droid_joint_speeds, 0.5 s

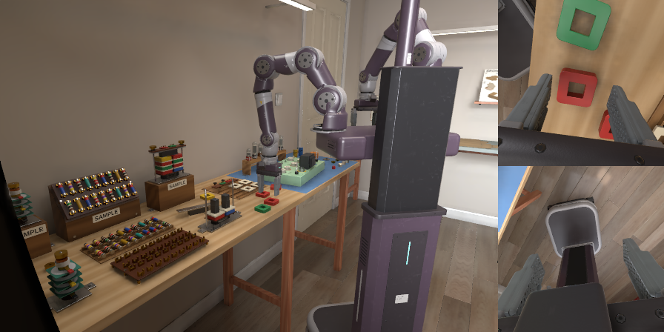R joints -18 5 17 123 0 34 18, 335 -102 303, 0 0 -100, 0 -100 0, 94. L joints 55 31 53 106 3 -10 -100, 191 379 60, -1 0 -100, 66 75 -1, 65. Torso joints 816. Base. Camera -1019 647 498, 96 -15 -26, -15 -99 0

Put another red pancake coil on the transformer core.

[0.00, 0.00, 0.00, 0.00, 0.00, 0.00, 0.00, 0.00, -0.08, 0.16, 0.04, -0.12, -0.01, -0.08, 0.09, 0.31, 0.000, 0.000, 0.000, 0.000]
